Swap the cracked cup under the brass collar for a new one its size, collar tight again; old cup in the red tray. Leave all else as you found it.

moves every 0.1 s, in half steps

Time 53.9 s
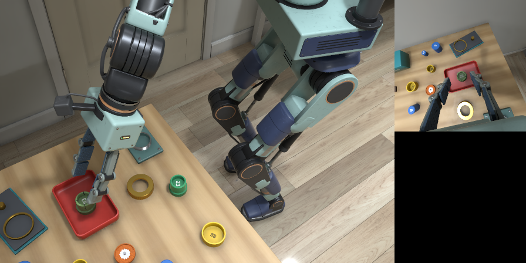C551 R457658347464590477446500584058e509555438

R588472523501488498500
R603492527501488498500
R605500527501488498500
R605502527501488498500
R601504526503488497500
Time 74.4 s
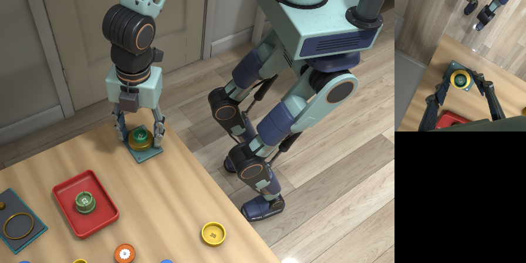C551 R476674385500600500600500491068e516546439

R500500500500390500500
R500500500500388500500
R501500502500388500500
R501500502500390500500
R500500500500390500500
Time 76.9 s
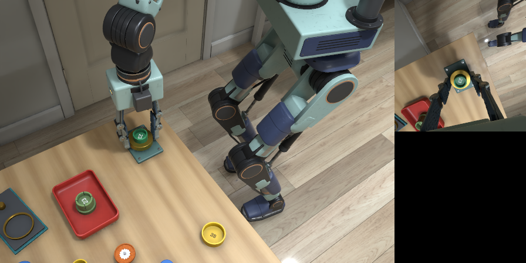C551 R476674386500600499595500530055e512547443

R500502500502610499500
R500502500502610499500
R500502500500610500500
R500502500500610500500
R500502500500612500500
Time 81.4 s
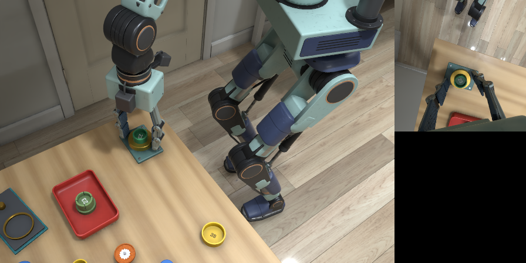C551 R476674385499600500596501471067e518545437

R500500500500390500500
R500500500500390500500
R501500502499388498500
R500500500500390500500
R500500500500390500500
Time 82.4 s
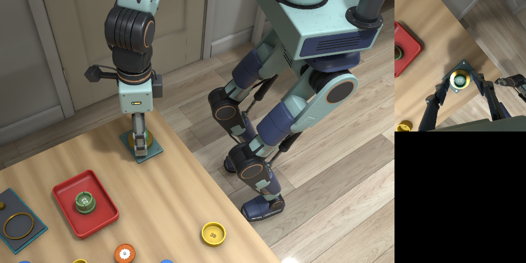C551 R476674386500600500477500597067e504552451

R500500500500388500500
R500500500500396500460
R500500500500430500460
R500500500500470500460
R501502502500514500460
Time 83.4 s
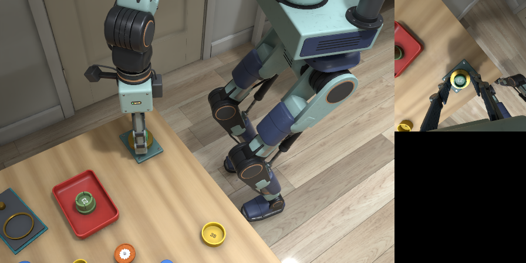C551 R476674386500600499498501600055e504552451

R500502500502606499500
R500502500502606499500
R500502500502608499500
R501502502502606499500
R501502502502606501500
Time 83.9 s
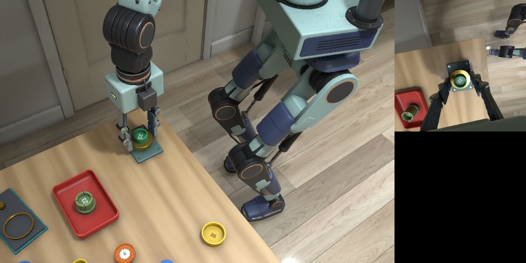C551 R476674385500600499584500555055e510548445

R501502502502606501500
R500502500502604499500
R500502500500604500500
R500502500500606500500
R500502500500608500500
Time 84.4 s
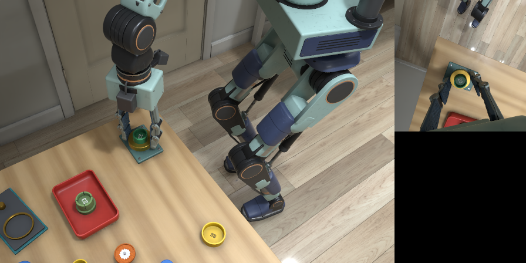C551 R476674385500600500591500458054e517545437

R500502500500606500500
R500502500502606499500
R498502501502606499500
R498502501500606500500
R498502501501604502500
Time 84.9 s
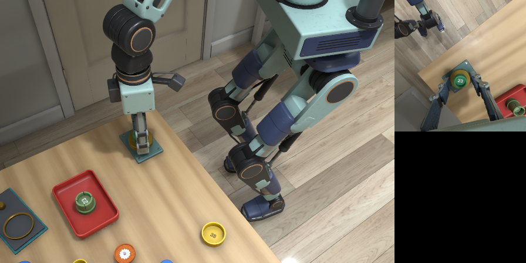C551 R476674385500600500514500401054e524545430

R498502501500606500500
R498502501500608500500
R498502501501606502500
R498502501502606501500
R498502501502604499500
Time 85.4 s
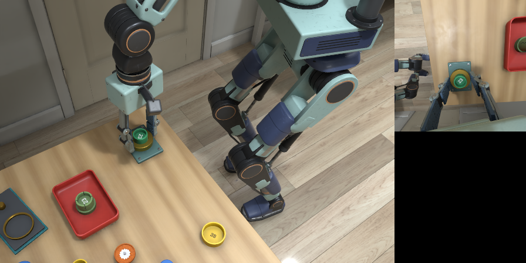C551 R476674385500600500423500436054e531546423

R499502502502606499500
R499502502502602499500
R499502502502592499500
R498502501502574499500
R498502501502560499500
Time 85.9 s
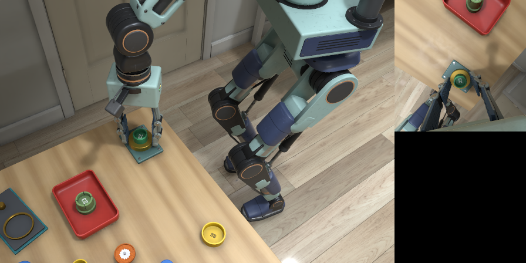C551 R476674385500600499400500509054e537548417

R498502501502546499500
R498502501502534499500
R499502502500526500500
R498502501500518500500
hold
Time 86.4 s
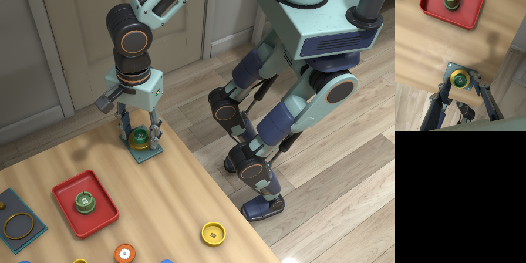C551 R476674385500600500407500536055e539549415

hold
R498502501501504502517
hold
hold
hold
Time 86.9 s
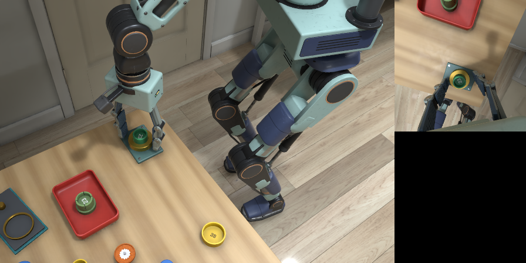C551 R476674385500600500407500538072e539550414

R502498499
R502480499
R500460500498500501528
R503442503
R508434508497500503500
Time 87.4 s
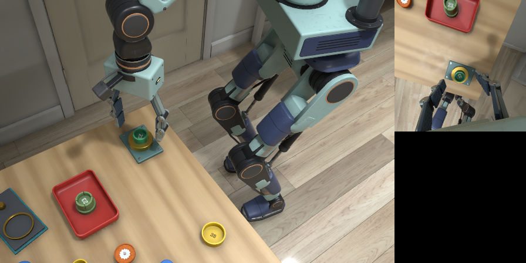C551 R476665386499600499407499538092e542545417

R513438509489500511500
R515448515481500520500
R518456518477500523500
R520458519477500523500
R519462517481500520500
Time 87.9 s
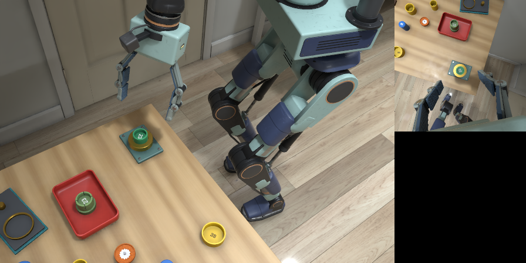C551 R481651390480596480409489539100e553527433

R516466514484500517500
R511474511489500513500
R508482508493500510500
R505490505495500505500
hold
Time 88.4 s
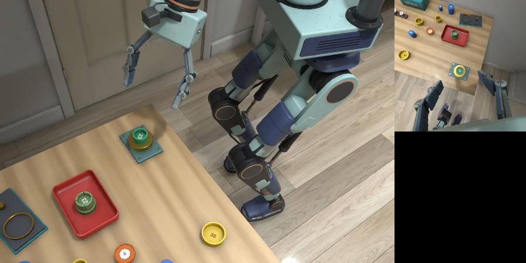C551 R483645393471591472410483540100e558520445

R500498500
R502500499500500500500
hold
hold
hold
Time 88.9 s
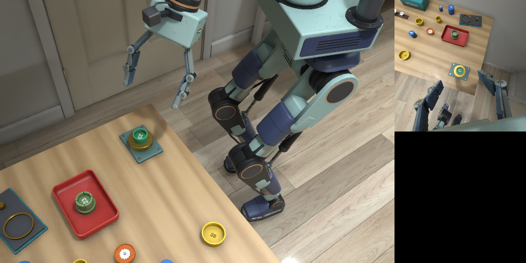C551 R484645393471591472410483540100e558520446

hold
hold
hold
hold
hold
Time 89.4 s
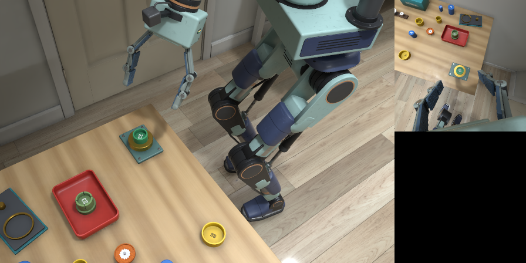C551 R484645393471591472410483540100e558520446

done
